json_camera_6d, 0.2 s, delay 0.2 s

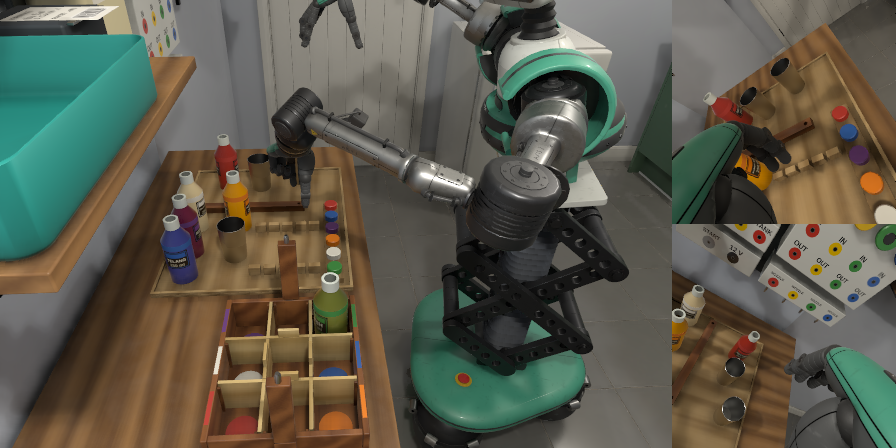R -9 -391 1007, 1 81 58, -99 -9 14, 96, tips 15 -12 123, 21 106 124, 4 106 125, -13 107 122, -28 104 102. L -67 -66 899, 1 82 58, 24 56 -79, 63, tips 15 -8 124, 24 -85 125, 6 -86 125, -10 -40 66, -22 -39 59. Base. Camera 641, 0 -81 -58
{"right": {"position": [-0.009, -0.391, 1.007], "rotation": [-0.167, 0.577, -0.800, -0.986, -0.093, 0.139], "gripper": 0.096, "thumb": [0.015, -0.012, 0.123], "index": [0.021, 0.106, 0.124], "middle": [0.004, 0.106, 0.125], "ring": [-0.013, 0.107, 0.122], "little": [-0.028, 0.104, 0.102]}, "left": {"position": [-0.067, -0.066, 0.899], "rotation": [0.971, -0.144, 0.191, 0.239, 0.559, -0.794], "gripper": 0.063, "thumb": [0.015, -0.008, 0.124], "index": [0.024, -0.085, 0.125], "middle": [0.006, -0.086, 0.125], "ring": [-0.010, -0.040, 0.066], "little": [-0.022, -0.039, 0.059]}, "base": [0.000, 0.000, 0.000]}

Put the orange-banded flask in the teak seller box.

{"right": {"position": [-0.009, -0.391, 1.007], "rotation": [-0.167, 0.576, -0.800, -0.986, -0.092, 0.139], "gripper": 0.096, "thumb": [0.015, -0.012, 0.123], "index": [0.021, 0.106, 0.124], "middle": [0.004, 0.106, 0.125], "ring": [-0.013, 0.107, 0.122], "little": [-0.028, 0.104, 0.102]}, "left": {"position": [-0.136, -0.112, 0.956], "rotation": [0.955, -0.172, 0.243, 0.298, 0.558, -0.774], "gripper": 0.067, "thumb": [0.015, -0.006, 0.124], "index": [0.023, -0.087, 0.125], "middle": [0.006, -0.088, 0.125], "ring": [-0.010, -0.040, 0.066], "little": [-0.021, -0.039, 0.059]}, "base": [0.000, 0.000, 0.000]}
